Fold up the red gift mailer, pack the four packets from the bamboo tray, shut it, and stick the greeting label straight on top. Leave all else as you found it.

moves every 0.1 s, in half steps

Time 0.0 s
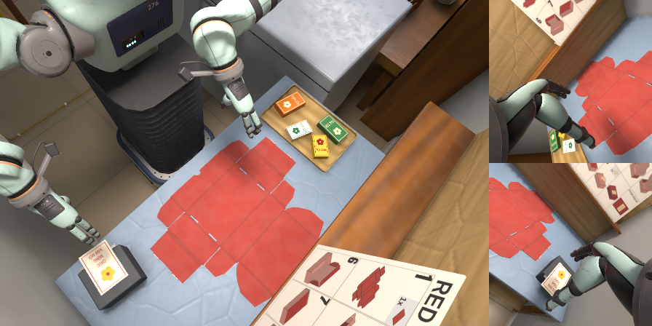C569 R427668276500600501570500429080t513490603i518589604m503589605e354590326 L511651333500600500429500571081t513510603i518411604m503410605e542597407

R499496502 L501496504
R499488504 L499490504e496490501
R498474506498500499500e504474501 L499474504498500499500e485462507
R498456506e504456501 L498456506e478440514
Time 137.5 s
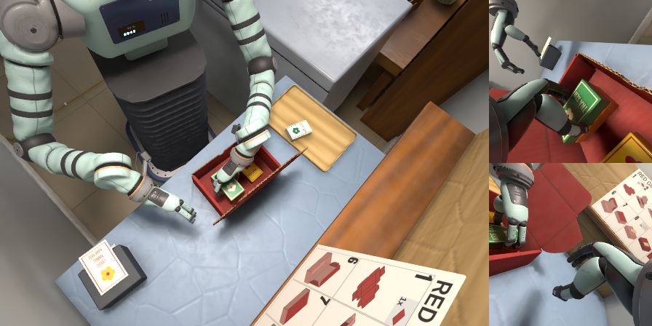C569 R478693286533593483582463457051t512507604i518572605m503572605e381687327 L508713312514598484576500565050t513492604i518430605m503429605e532687402

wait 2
Lt501493500i499504500m500502500
Lt501500500i500501500m500501500
Lt500501500i500499500m500499500
Lt500501500i500498500m500498500
Lt500502500i500498500m500497500
Lt500502500i500497500m500497500
Lt500506500i500493500m500494500
Li500494500
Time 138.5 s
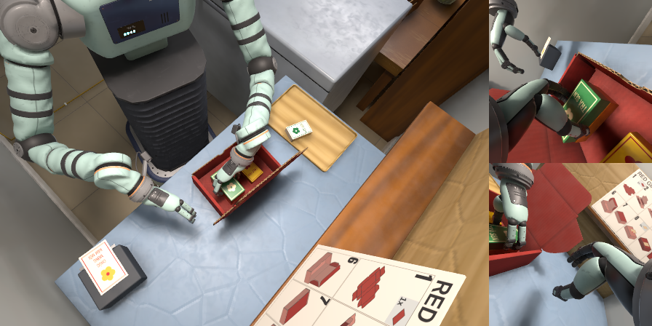C569 R478693286533593483582463457051t512507604i518572605m503572605e381687327 L508713312514598484576500565059t513497605i518425605m503425605e532687402

hold
hold
hold
hold
L499480503
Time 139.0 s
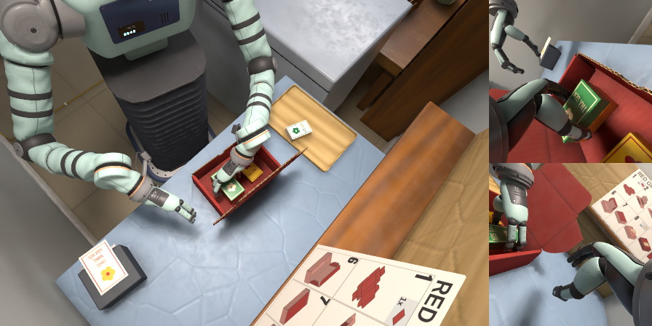C569 R478693286533593483582463457051t512507604i518572605m503572605e381687327 L508713312514598484576500565067t513501605i518421605m503422605e532687402

L499448503
L508438509500498500500e517484489
L520452520e519492504
L539472539501496502500
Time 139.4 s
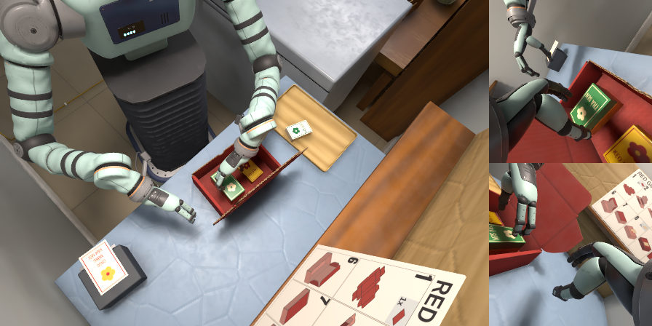C569 R478693286533593483582463457051t512507604i518572605m503572605e381687327 L511702315514598484575500566067t513501605i518421605m503421605e535685401

L561486558501492502500
L574494571499490503500
L579496575501490502500e534504576
L579498575501490502500e529500576
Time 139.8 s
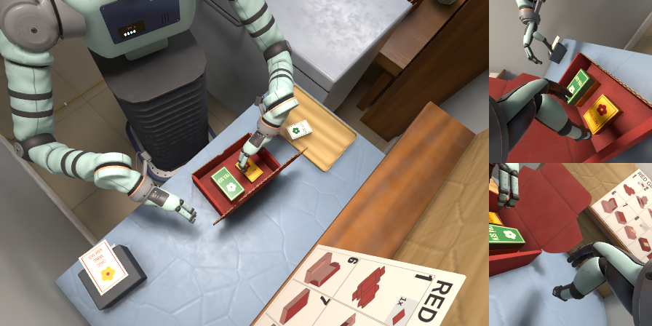C569 R478693286533593483582463457051t512507604i518572605m503572605e380687327 L527701330514598485570501572067t513501605i518421605m503421605e544686416

L578498574501488502500e529496576
L578498574501488502500e527492575
L578498574504490502500e523490573
L568498566502486503500
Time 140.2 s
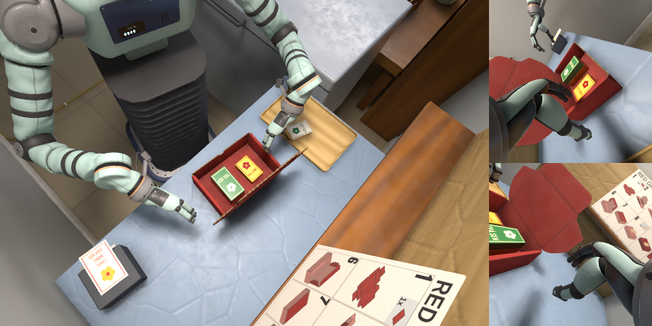C569 R478693286533593483582463457051t512507604i518572605m503572605e381687327 L544701346513598487563502577067t513501605i518421605m503421605e550685433

L553500549502480503500
L539500535502474503500
L531502526503466505500
L528502522502464506500
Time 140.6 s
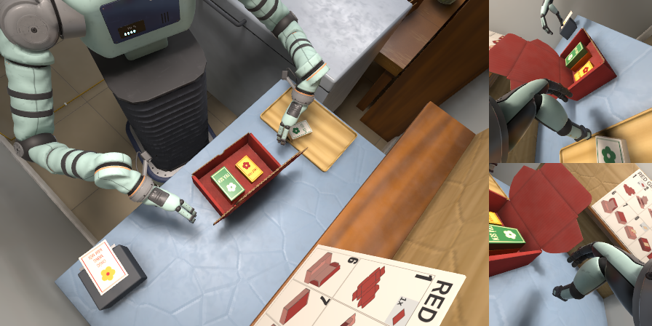C569 R478693286533593483582463457051t512507604i518572605m503572605e381687327 L553702353511599491544503590067t513501605i518421605m503421605e550684443

L525500520500464504500e487510520
L522502519502462506500e486510516
L521502518502462506500e491508515
L522502517502464506500e491506513
